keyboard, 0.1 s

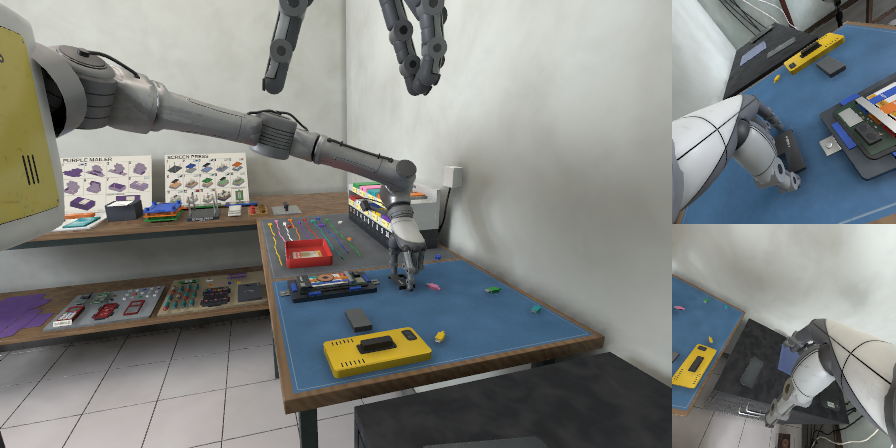R 10 -45 314, 0 100 0, 100 0 4, 104, tips 9 -10 133, 25 112 135, 7 113 135, -11 113 131. L 154 348 790, -8 100 -4, -29 2 96, 52, tips 11 -4 134, 16 -98 136, 7 -47 80, -11 -44 71. Base. Camera 364, 0 25 97, 100 2 0

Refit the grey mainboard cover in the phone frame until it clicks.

L> f1 s1 x6 thumb 1 -4 0 index 0 4 0
